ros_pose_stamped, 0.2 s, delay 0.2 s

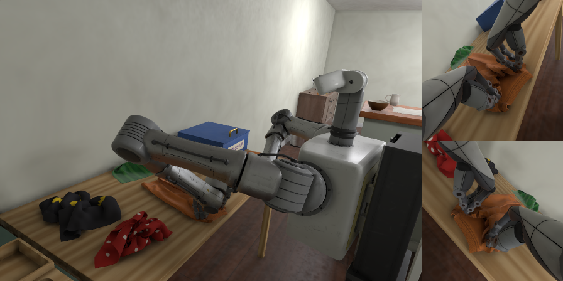R 482 -50 799, 2 1 -100, 90 43 3, 0, tips 17 44 135, 26 56 136, 9 59 135, -11 51 132. L 475 61 798, 2 -1 -100, -91 42 -2, 0, tips 19 -51 133, 26 -55 136, 5 -43 130, -11 -51 131. Base. Camera -144 811 1426, 60 -74 -31, -76 -65 7
right_pose: {position: {x: 0.4819, y: -0.0501, z: 0.7989}, orientation: {x: 0.536, y: 0.844, z: 0.011, w: 0.006}}
right_gripper: {position: 0.0000}
right_thumb: {thumb_x: 0.0173, thumb_y: 0.0438, thumb_z: 0.1352}
right_index: {index_x: 0.0258, index_y: 0.0562, index_z: 0.1362}
right_middle: {middle_x: 0.0087, middle_y: 0.0589, middle_z: 0.1354}
right_ring: {ring_x: -0.0114, ring_y: 0.0514, ring_z: 0.1319}
left_pose: {position: {x: 0.4752, y: 0.0608, z: 0.7985}, orientation: {x: -0.537, y: 0.844, z: -0.010, w: 0.005}}
left_gripper: {position: 0.0000}
left_thumb: {thumb_x: 0.0187, thumb_y: -0.0507, thumb_z: 0.1328}
left_index: {index_x: 0.0263, index_y: -0.0551, index_z: 0.1360}
left_middle: {middle_x: 0.0055, middle_y: -0.0425, middle_z: 0.1298}
left_ring: {ring_x: -0.0114, ring_y: -0.0513, ring_z: 0.1309}
base: {forward: 0.0000, left: 0.0000, turn_left: 0.000}

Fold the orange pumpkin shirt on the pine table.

right_pose: {position: {x: 0.4829, y: -0.0503, z: 0.8059}, orientation: {x: 0.532, y: 0.847, z: 0.009, w: 0.001}}
right_thumb: {thumb_x: 0.0240, thumb_y: 0.0889, thumb_z: 0.1095}
right_index: {index_x: 0.0187, index_y: 0.0299, index_z: 0.1223}
right_middle: {middle_x: 0.0055, middle_y: 0.0454, middle_z: 0.1287}
right_ring: {ring_x: -0.0114, ring_y: 0.0508, ring_z: 0.1317}
left_pose: {position: {x: 0.4771, y: 0.0616, z: 0.8053}, orientation: {x: -0.537, y: 0.843, z: -0.008, w: 0.005}}
left_thumb: {thumb_x: 0.0238, thumb_y: -0.0872, thumb_z: 0.1104}
left_index: {index_x: 0.0186, index_y: -0.0304, index_z: 0.1233}
left_middle: {middle_x: 0.0053, middle_y: -0.0407, middle_z: 0.1283}
left_ring: {ring_x: -0.0114, ring_y: -0.0512, ring_z: 0.1309}
base: {forward: -0.0001, left: 0.0001, turn_left: 0.000}
